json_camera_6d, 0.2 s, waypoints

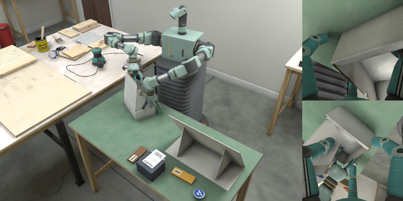R -121 -126 1955, 6 99 14, 88 -12 45, 81, tips 0 -47 146, 43 25 147, -42 25 146. L 8 60 1890, 8 73 68, -86 40 -32, 104, tips 0 60 146, 52 -30 147, -52 -30 147. Base. Camera 1236, -4 -79 -62
{"right": {"position": [-0.121, -0.126, 1.955], "rotation": [-0.464, -0.096, 0.880, 0.883, -0.122, 0.453], "gripper": 0.081, "thumb": [0.000, -0.047, 0.146], "index": [0.043, 0.025, 0.147], "middle": [-0.042, 0.025, 0.146]}, "left": {"position": [0.008, 0.060, 1.890], "rotation": [0.507, 0.560, -0.655, -0.858, 0.400, -0.322], "gripper": 0.104, "thumb": [0.000, 0.060, 0.146], "index": [0.052, -0.030, 0.147], "middle": [-0.052, -0.030, 0.147]}, "base": [0.000, 0.000, 0.000]}

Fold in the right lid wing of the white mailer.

{"right": {"position": [-0.117, -0.109, 1.935], "rotation": [-0.451, -0.151, 0.880, 0.891, -0.030, 0.452], "gripper": 0.079, "thumb": [0.000, -0.045, 0.146], "index": [0.043, 0.025, 0.147], "middle": [-0.042, 0.025, 0.146]}, "left": {"position": [0.012, 0.073, 1.902], "rotation": [0.501, 0.566, -0.655, -0.854, 0.446, -0.268], "gripper": 0.115, "thumb": [0.000, 0.076, 0.145], "index": [0.052, -0.030, 0.147], "middle": [-0.052, -0.030, 0.147]}, "base": [0.000, 0.000, 0.000]}
